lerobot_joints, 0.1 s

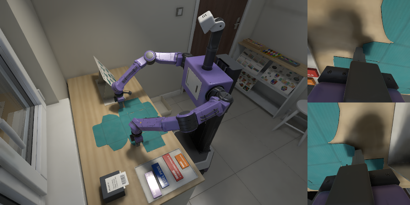R joints 96 24 51 59 -41 -72 36, 624 -219 762, 0 6 -100, 15 -99 -6, 0. L joints 100 25 49 78 -53 -68 73, 564 167 752, 0 2 -100, 16 -99 -2, 0. Torso joints 690. Base. Camera 652 798 1746, -21 -70 -69, -96 28 2
{"right_j1.pos": 95.9, "right_j2.pos": 24.1, "right_j3.pos": 50.7, "right_j4.pos": 59.5, "right_j5.pos": -40.8, "right_j6.pos": -71.6, "right_j7.pos": 36.4, "right_grip.pos": 0, "left_j1.pos": 99.9, "left_j2.pos": 24.6, "left_j3.pos": 49.4, "left_j4.pos": 78.4, "left_j5.pos": -53.2, "left_j6.pos": -67.9, "left_j7.pos": 72.9, "left_grip.pos": 0, "t1.pos": 690.5, "forward.pos": 0.0, "left.pos": 0.0, "turn_left.pos": 0.0}

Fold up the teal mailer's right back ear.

{"right_j1.pos": 94.7, "right_j2.pos": 27.2, "right_j3.pos": 55.2, "right_j4.pos": 58.7, "right_j5.pos": -34.5, "right_j6.pos": -73.2, "right_j7.pos": 30.8, "right_grip.pos": 0, "left_j1.pos": 99.6, "left_j2.pos": 24.7, "left_j3.pos": 49.7, "left_j4.pos": 78.3, "left_j5.pos": -53.2, "left_j6.pos": -67.3, "left_j7.pos": 72.4, "left_grip.pos": 0, "t1.pos": 690.3, "forward.pos": 0.0, "left.pos": 0.0, "turn_left.pos": 0.0}
